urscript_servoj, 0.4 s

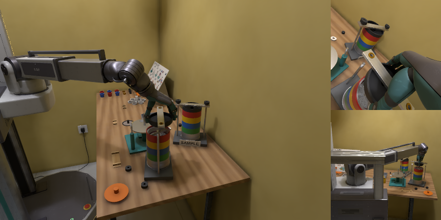R joints 58 94 229 30 -73 -57, 530 -597 1023, 0 0 -100, 100 -9 0, 93, tips 15 -9 122, 21 100 120, 4 99 123, -12 95 120, -28 95 102. Torso joints 672. Base. Camera 204 -1240 1376, 43 80 -40, 88 -47 0
servoj([1.0204, 1.6450, 0.229, 0.5279, -1.2735, -0.9945])
rq_move(0)
set_thumb([0.015, -0.009, 0.122])
set_index([0.021, 0.100, 0.120])
set_middle([0.004, 0.099, 0.123])
set_ring([-0.012, 0.095, 0.120])
set_little([-0.028, 0.095, 0.102])
set_torso([0.672])
set_base([0.000, 0.000, 0.0000])

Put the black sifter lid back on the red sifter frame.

servoj([1.0303, 1.6341, 0.220, 0.5244, -1.2646, -1.0128])
rq_move(39)
set_thumb([0.014, 0.000, 0.123])
set_index([0.020, 0.094, 0.122])
set_middle([0.004, 0.091, 0.124])
set_ring([-0.013, 0.093, 0.119])
set_little([-0.028, 0.096, 0.101])
set_base([0.000, 0.000, 0.0002])
